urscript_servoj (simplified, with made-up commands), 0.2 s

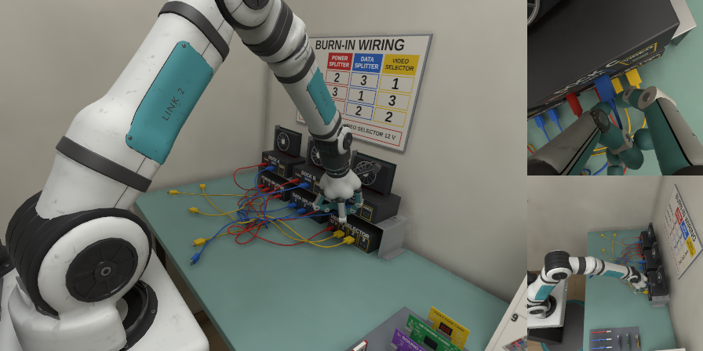R joints -12 30 103 -2 20 -173, 696 132 919, 45 8 -89, -88 -10 -46, 39, tips 0 28 99, 11 -2 145, 16 22 108, -16 22 108, -12 -4 147. Torso joints 633. Base. Camera 51 -343 1305, 56 75 -36, 81 -58 6
servoj([-0.2077, 0.5170, 1.7962, -0.0372, 0.3508, -3.0234])
rq_move(192)
set_thumb([0.000, 0.028, 0.099])
set_index([0.011, -0.002, 0.145])
set_middle([0.016, 0.022, 0.108])
set_ring([-0.016, 0.022, 0.108])
set_little([-0.012, -0.004, 0.147])
set_torso([0.633])
set_base([0.000, 0.000, 0.0000])

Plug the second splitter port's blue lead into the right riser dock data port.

servoj([-0.2077, 0.5165, 1.7957, -0.0400, 0.3492, -3.0197])
rq_move(193)
set_thumb([0.000, 0.028, 0.100])
set_index([0.020, -0.005, 0.145])
set_little([-0.021, -0.008, 0.147])
set_base([0.000, 0.000, 0.0003])
